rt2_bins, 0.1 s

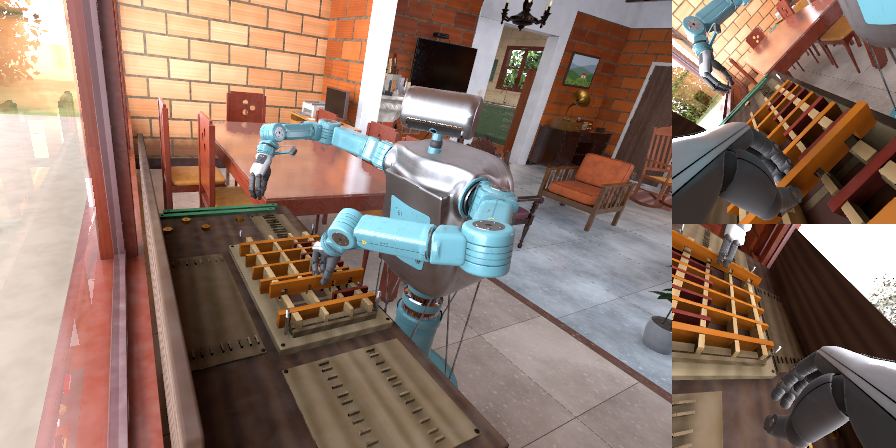R 531 -350 132, 0 0 -100, 71 70 0, 17, tips 15 31 124, 23 63 125, 7 63 125. L 499 105 67, 2 -1 -100, 3 100 -1, 6, tips 15 -36 124, 23 -57 125, 6 -56 125. Base. Camera 907 827 586, -47 -79 -40, -88 46 13

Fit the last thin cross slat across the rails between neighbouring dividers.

0 128 128 128 128 128 128 210 128 128 128 128 128 128 128 128 128 128 128 123 128 128 128 255 128 128 128 128 128 128 128 128 128 128 128 128
